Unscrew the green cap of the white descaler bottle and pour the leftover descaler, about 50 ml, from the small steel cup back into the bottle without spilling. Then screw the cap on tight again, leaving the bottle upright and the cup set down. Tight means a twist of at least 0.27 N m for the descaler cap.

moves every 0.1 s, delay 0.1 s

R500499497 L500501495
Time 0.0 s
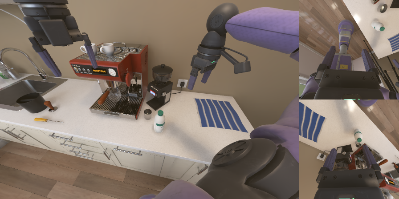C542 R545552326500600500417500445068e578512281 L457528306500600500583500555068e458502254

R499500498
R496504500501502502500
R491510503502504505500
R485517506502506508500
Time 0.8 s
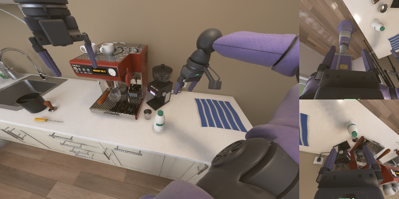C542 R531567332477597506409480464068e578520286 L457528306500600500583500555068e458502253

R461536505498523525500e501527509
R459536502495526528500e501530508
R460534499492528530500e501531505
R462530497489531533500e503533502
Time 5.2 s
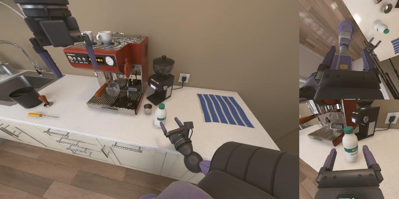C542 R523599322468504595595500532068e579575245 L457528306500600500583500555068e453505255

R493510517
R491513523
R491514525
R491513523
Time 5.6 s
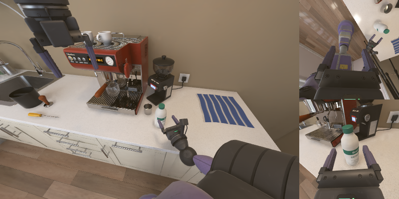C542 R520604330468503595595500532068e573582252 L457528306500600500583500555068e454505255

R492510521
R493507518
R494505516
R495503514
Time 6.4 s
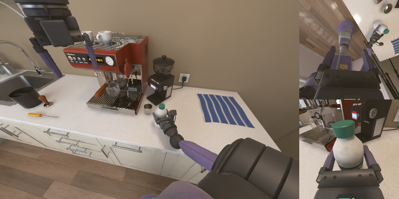C542 R515609345468504595595500532068e565587260 L458528305500600500583500555068e454505254

R500499498500500500494
hold
hold
L500501496
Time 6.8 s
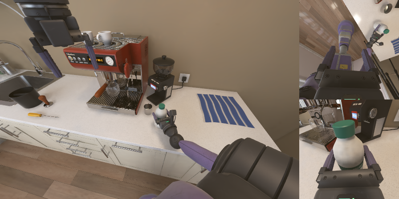C542 R515609345468504595595500532064e565587261 L458528306500600500583500555068e454505255

R500499498501500500494
hold
R500499499500500499494
hold
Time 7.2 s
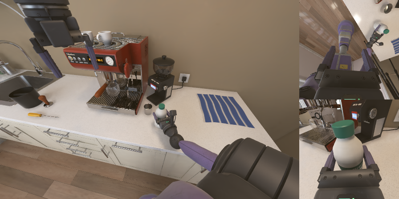C542 R515609345468503595595500532063e565587261 L458528305500600500583500555068e453505255

hold
R496491497500499500500
R491484494500496500500 L500502497500500500481
R479488488501490500500 L503510499500503500500
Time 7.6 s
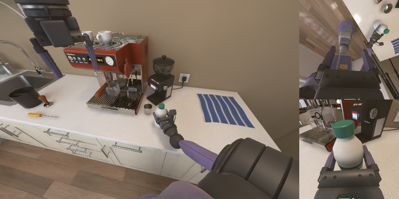C542 R514607344467504594594500533063e566586260 L458528305500600500583500555068e453505254

R468495482501484500500 L506520501501506500500
R463497480500481500500 L509531504501509500500
R462498480500481500500e500497514 L512540507500512500500
R463499479501481500500 L515544509500513499500
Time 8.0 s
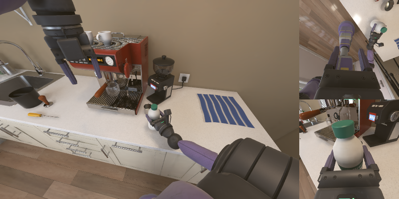C542 R500605337445504584584500555063e567585263 L461539308499600500589501546049e449510256

R463499479501480500500 L516544510500513499500
R463498479500480500500 L515544510501513500500
R463498478500481500500 L515544509501513500500
R463499477500481500500 L514544508501513500500
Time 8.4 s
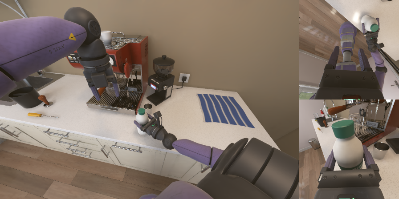C542 R484605329424503565565500576063e564584271 L468559314500600500596500527049e451520261

R465499478500482500500 L513543508501513499500
R473501483500485499500 L509540505500513499500
R482504487501489499500 L505536501500512500500
R491507492501494500500 L502527498501510500500
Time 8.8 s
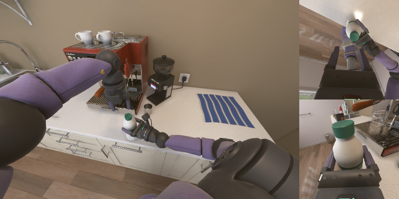C542 R471606321411504544545500590063e560581280 L473578318501600499600499507049e455531264

R497508496 L500517497501507500500
R499504498 L499508496500504500500
L500502496
R499499498
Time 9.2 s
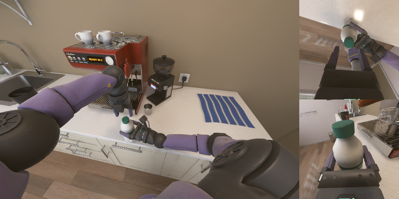C542 R469609320409503541541500591063e559581281 L473585318501600500600499497049e455534264

hold
hold
hold
L499505496501506500500
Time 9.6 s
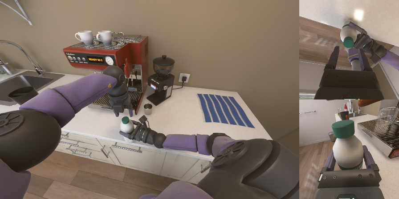C542 R469609320409503541542500591063e558581281 L473585318501600500600499498049e455534264

L499511496501511500500
L499515497500514500500
L499516497500514501500
L499514496501509501500
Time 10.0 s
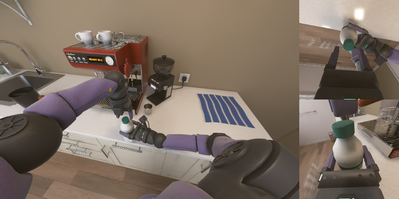C542 R469609320409503542542500591063e558581281 L473591318500600500598500480049e456537264

L500511496
L499506496
L499501497500500500500
L500499497
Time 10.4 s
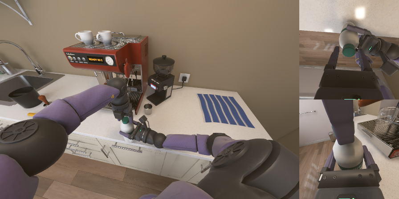C542 R469609320409503542542500591063e558581281 L473595318500600501597500475049e456539264

L501499496500500500460
L500499496500500500460
L499499497500500500460
hold
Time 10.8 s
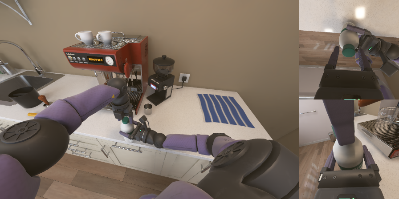C542 R469609320409503542542500591063e558581281 L473595318500600500597500475042e456539264

L499499496501500500465
hold
hold
hold
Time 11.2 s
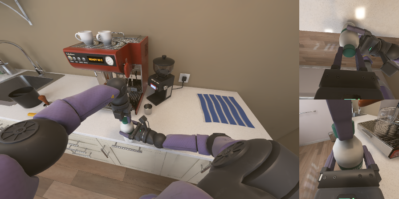C542 R469609320409503542542499591063e558581281 L473595318500600501597500475031e455539264

hold
hold
R500499499500502500500 L500499497500492500500
R501499499500503500500 L500499497500483500500
